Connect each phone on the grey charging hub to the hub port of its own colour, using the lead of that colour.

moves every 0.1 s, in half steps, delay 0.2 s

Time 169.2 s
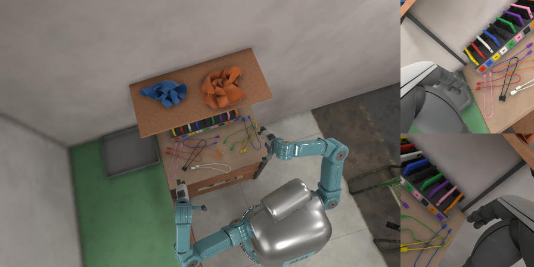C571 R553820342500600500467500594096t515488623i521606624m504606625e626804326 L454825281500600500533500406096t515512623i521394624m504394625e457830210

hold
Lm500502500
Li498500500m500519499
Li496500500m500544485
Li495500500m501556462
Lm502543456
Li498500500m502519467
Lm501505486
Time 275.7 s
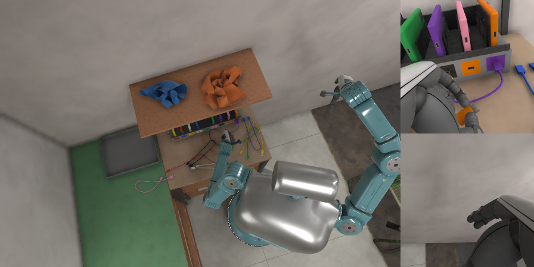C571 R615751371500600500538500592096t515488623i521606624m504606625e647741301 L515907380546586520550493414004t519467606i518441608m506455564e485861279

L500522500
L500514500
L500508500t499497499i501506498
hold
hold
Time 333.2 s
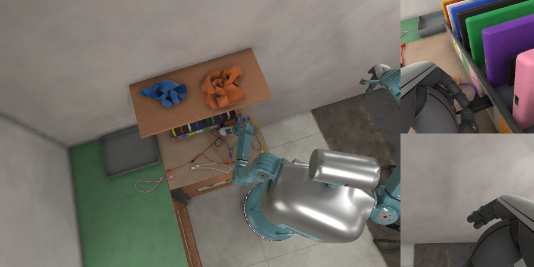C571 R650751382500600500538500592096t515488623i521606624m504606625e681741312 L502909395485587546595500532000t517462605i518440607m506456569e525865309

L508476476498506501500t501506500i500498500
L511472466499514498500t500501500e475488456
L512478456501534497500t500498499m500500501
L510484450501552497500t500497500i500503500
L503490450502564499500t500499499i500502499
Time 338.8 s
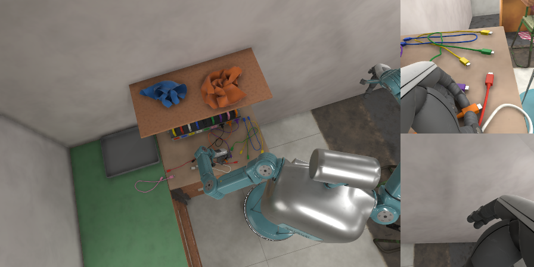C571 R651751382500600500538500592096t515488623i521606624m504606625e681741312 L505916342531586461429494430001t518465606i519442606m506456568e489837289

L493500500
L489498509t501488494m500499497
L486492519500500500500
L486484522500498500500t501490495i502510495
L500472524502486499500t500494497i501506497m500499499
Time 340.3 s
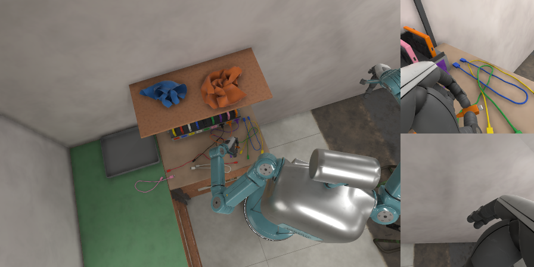C571 R650751382500600500538500592096t515488623i521606624m504606625e681741312 L523891358549586486490489401001t518465606i519443607m506455562e499836270

L506496530461446492500t501487494i502512493
L507496532462446490500
L506498530463446484500
L506498530465446480500
L506498530467448479500e497518543
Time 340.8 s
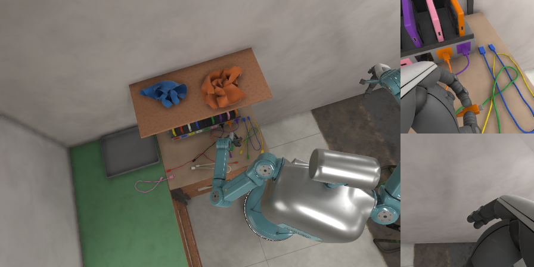C571 R650751382500600500538500592096t515488623i521606624m504606625e681741312 L526890365562577484533456416001t517464606i521442608m506455562e497841278

L506496530469448475500t502490495e501518538
L506496530472446473500t502488494i500513492e510522529
L508498530474446469500
L508498530478448467500
L507496532482448466500
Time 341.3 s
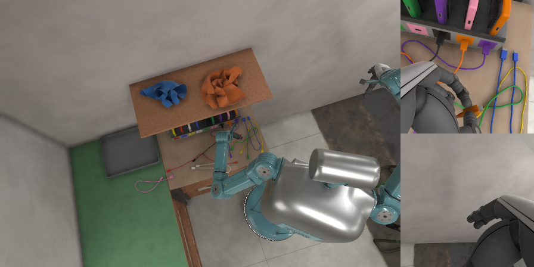C571 R650751382500600500538500592096t515488623i521606624m504606625e681741312 L529888375583555503551425459001t518465607i522443608m506455562e499848290

L506496530485448464500
L507498529489448462500
L508498530493448461500t502489494i499511492
L508498530496448462500t503488493i500512491
L508498530500450461500t502492496i499509494
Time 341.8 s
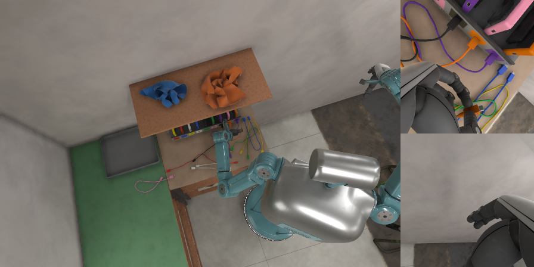C571 R650751382500600500538500592096t515488623i521606624m504606625e681741312 L531886384588528538534406490001t518465607i521443608m506455562e510856291

L506506537504452463500t503490495i501510494e540518488
L498518547507456467500t501493497i501506496e517506496
L490528553507462471500e503502508
L483534557507468478500t501492496i502507496e510510525
L486528551506478487500t501491495i502508495
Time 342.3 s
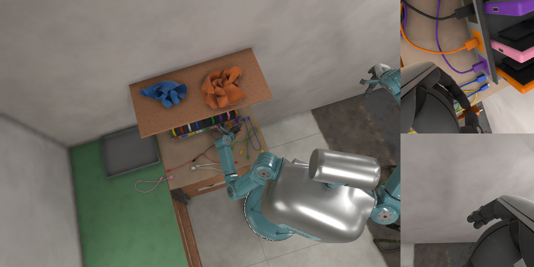C571 R650751382500600500538500592096t515488623i521606624m504606625e681741312 L531887395572502570507400496001t519466607i519443607m506455562e518860289

L492516534503490493500t501489494i502509494
L495506518t501491496i501509495
Lt500494498i500506497
hold
Lt500494497i501505497
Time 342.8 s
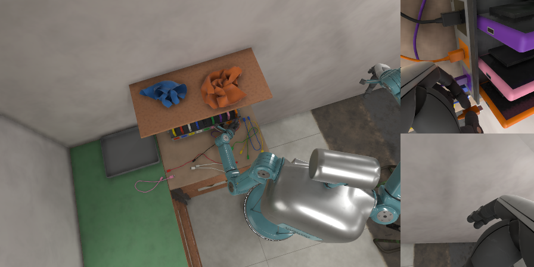C571 R650751382500600500538500592096t515488623i521606624m504606625e681741312 L527892405562494578499400493001t519466607i519443607m506455562e520862295

hold
L500500500500498500500t500493496i501506496
L498500501501496502500t500492496i501507495
L495500503503496505500
L493498504506496506500
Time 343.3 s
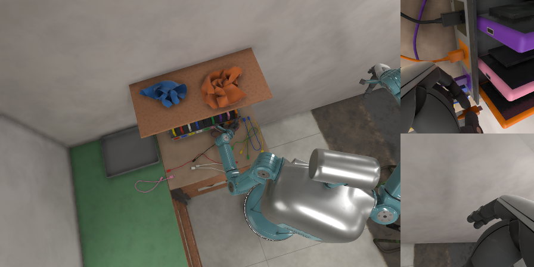C571 R650751382500600500538500592096t515488623i521606624m504606625e681741312 L527892405561494579499400493001t519465607i519443607m506455562e520862296

L495498503505496504500
L496500505
L497500507498498501500
L498500508492500498500
L498498508486502497500
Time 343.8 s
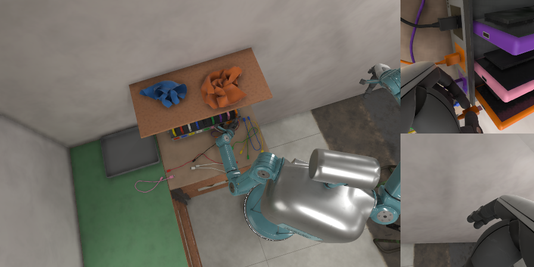C571 R650751382500600500538500592096t515488623i521606624m504606625e681741312 L526892406559493580503401490001t519465607i519443607m506455562e521863295

L497498507485502496500
L497498507488500496500t501491495i501508496
L498500504492500498500t502489494i502509496
L499500503t502490495i501507497
Lt502488493i502508496
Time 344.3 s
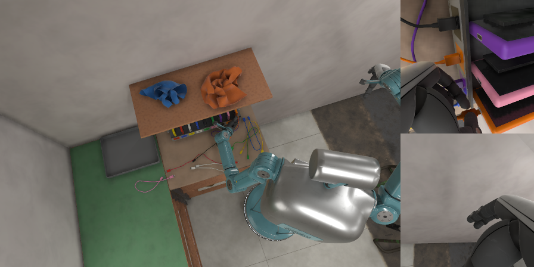C571 R650751382500600500538500592096t515488623i521606624m504606625e681741312 L526892407560500580500400500001t518466608i519444606m506455562e518862298

Lt501489494i501507497
Lt501491495i501506498
hold
hold
L499500503499498503500
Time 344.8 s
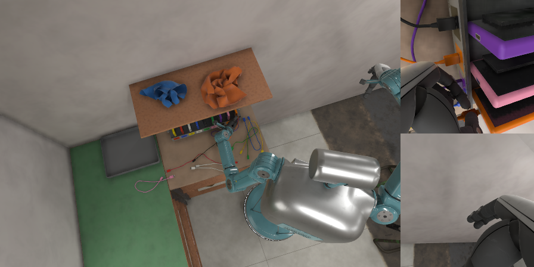C571 R650751382500600500538500592096t515488623i521606624m504606625e681741312 L526892408560501580500400501001t518466608i519444606m506455562e517862299

L501500504500496507500
L501498504500496507500
L499500503501496504500
L501500502
hold
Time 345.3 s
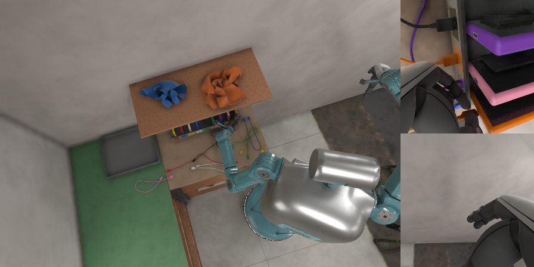C571 R650751382500600500538500592096t515488623i521606624m504606625e681741312 L525892408558503581504400501001t518466608i519444607m506455562e518862299

hold
hold
L502500496
L502500489i500505497
L504500481498502501500
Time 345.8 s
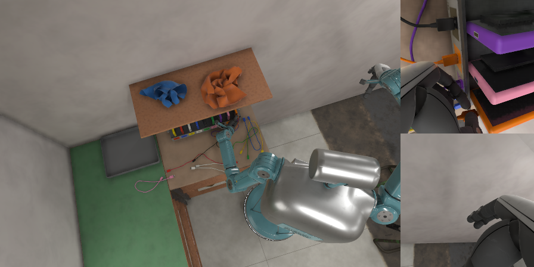C571 R650751382500600500538500592096t515488623i521606624m504606625e681741312 L526892408557503582504400501001t518466608i519444607m506455562e518862298

L508500476496502505500t501492495i501504498
L508500473493508519500
L509500470486514533500
L509498470481518547500t501493496
L509496470481522554500
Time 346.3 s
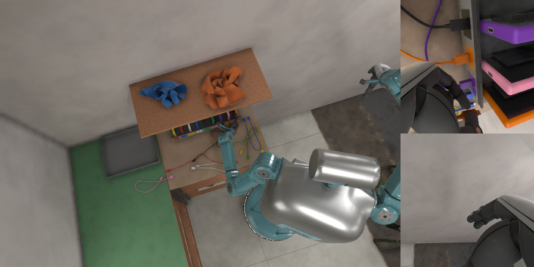C571 R650751382500600500538500592096t515488623i521606624m504606625e681741312 L527892403560512579514401504001t519466607i519443607m506455562e518861294

L509496470482524560500i500505497
L509498470484522562500
L508502473488522561500t500493496i501505498
L508508476490524560500t499493496i501505498
L504518478492524560500e481490518
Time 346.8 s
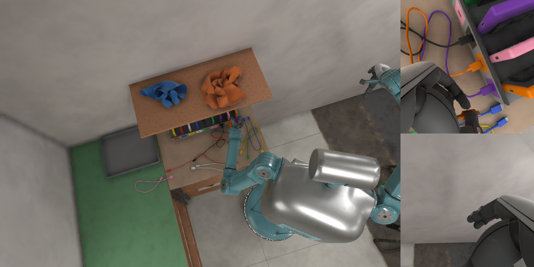C571 R650751382500600500538500592096t515488623i521606624m504606625e681741312 L530893393554558561566426511001t519466607i519443607m506455562e509857296

L504524481494522562500e485494520
L503526483496522563500i501506496e493498519
L504526485501522562500t501494497i501506497e498502516
L503530486503522558500t501493496
L500536486505520550500t501492496i501508496
